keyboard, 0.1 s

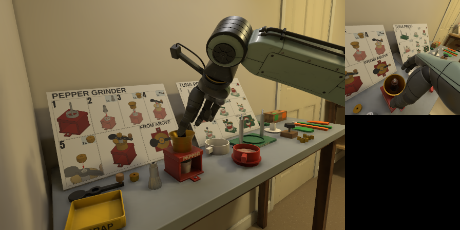R 42 137 527, -44 88 20, 41 0 91, 98, tips 19 -3 149, 30 114 150, 8 114 150, -13 48 80. Camera 1152, -1 20 98, 100 5 0

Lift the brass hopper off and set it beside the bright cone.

-
